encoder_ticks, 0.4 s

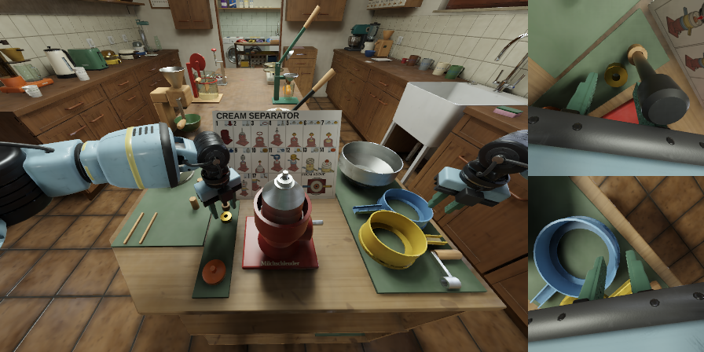R joints 129 73 -105 94 -96 78 52, 522 -503 891, 15 -10 -98, -50 -86 1, 28. L joints 122 27 -101 92 -88 81 103, 536 119 859, -1 1 -100, 62 -78 -1, 50. Torso joints 379. Base. Head 0 42. Camera 208 0 1288, 74 0 -67, 0 -100 0
3521,2878,849,3117,958,2937,2640,28,3432,2356,900,3091,1049,2968,3218,50,379,0,0,2048,2047,2525

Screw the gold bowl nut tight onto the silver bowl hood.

3521,2878,849,3117,958,2937,2640,28,3426,2355,898,3088,1045,2964,3217,50,379,0,0,2048,2047,2525
